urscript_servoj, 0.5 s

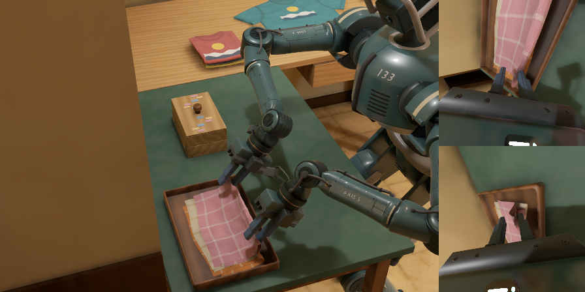R joints 95 5 -103 91 -127 77 4, 540 55 59, 65 1 -76, -76 -1 -65, 26. L joints 74 61 -80 117 47 -69 -28, 534 254 59, 64 0 -76, -76 0 -64, 27. Torso joints 265. Base. Camera 835 1088 1062, -20 -75 -63, -96 28 -3
servoj([1.6530, 0.0859, -1.7935, 1.5856, -2.2101, 1.3434, 0.0640]) # right
rq_move(195) # right
servoj([1.2999, 1.0584, -1.3877, 2.0405, 0.8226, -1.2096, -0.4902]) # left
rq_move(193) # left
set_torso([0.265])
set_base([0.000, 0.000, 0.0000])

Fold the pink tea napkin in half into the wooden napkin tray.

servoj([1.6870, 0.0988, -1.7682, 1.6520, -2.1843, 1.3934, 0.0871]) # right
rq_move(178) # right
servoj([1.3219, 1.0976, -1.3665, 2.1151, 0.8456, -1.2536, -0.4776]) # left
rq_move(179) # left
set_base([0.000, 0.000, -0.0001])
